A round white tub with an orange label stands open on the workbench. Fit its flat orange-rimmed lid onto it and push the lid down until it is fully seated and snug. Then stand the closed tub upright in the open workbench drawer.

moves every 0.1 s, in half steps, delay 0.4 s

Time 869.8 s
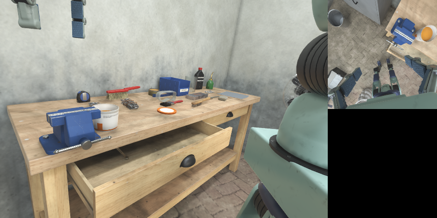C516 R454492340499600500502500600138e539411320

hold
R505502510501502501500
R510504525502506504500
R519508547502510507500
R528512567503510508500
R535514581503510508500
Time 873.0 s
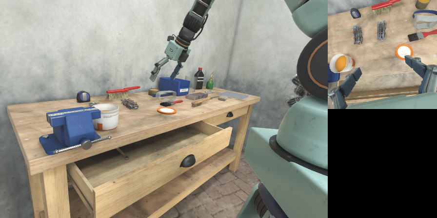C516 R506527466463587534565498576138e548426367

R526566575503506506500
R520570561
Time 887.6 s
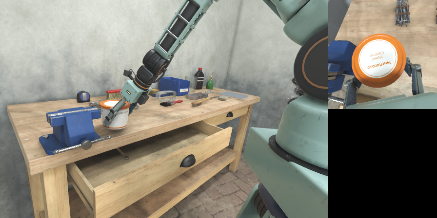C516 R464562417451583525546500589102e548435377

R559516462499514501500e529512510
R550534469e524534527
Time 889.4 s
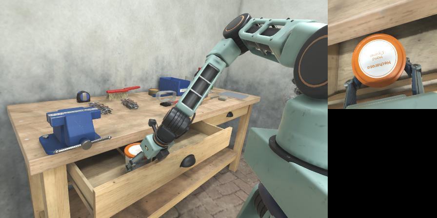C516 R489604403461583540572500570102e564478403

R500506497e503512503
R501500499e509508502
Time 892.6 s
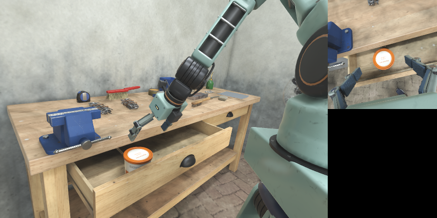C516 R495566396461583540572500570138e572437383

hold
hold
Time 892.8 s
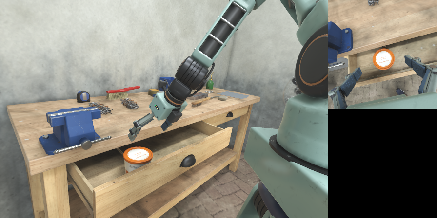C516 R495566396461583540572500570138e572437383

hold
hold
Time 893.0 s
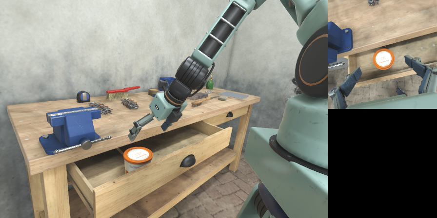C516 R495566396461583540572500570138e572437383

hold
hold
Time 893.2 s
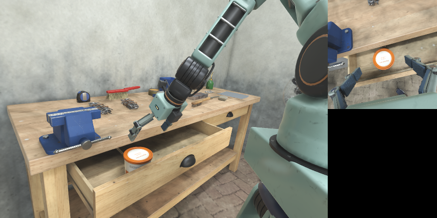C516 R495566396461583540572500570138e572437383

hold
hold
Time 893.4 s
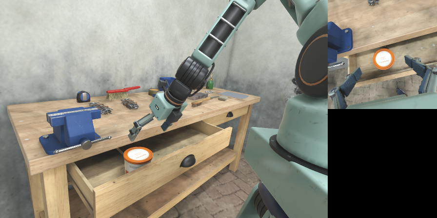C516 R495566396461583540572500570138e572437383

done
